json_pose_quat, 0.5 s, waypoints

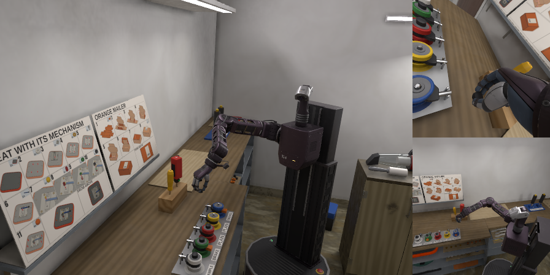R 630 -115 107, -1 0 -100, 98 -21 -1, 14, tips 13 27 105, 20 53 105, 5 55 105, -9 36 47, -18 35 43. Base. Camera 1501 921 817, -62 -72 -32, -77 64 4
{"arm": {"position": [0.630, -0.115, 0.107], "rotation": [0.001, -0.778, -0.629, 0.003], "gripper": 0.014, "thumb": [0.013, 0.027, 0.105], "index": [0.020, 0.053, 0.105], "middle": [0.005, 0.055, 0.105], "ring": [-0.009, 0.036, 0.047], "little": [-0.018, 0.035, 0.043]}, "base": [0.000, 0.000, 0.000]}

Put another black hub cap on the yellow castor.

{"arm": {"position": [0.673, -0.001, 0.116], "rotation": [0.002, -0.683, -0.730, 0.002], "gripper": 0.000, "thumb": [0.014, 0.042, 0.100], "index": [0.019, 0.046, 0.103], "middle": [0.005, 0.047, 0.102], "ring": [-0.009, 0.035, 0.047]}}
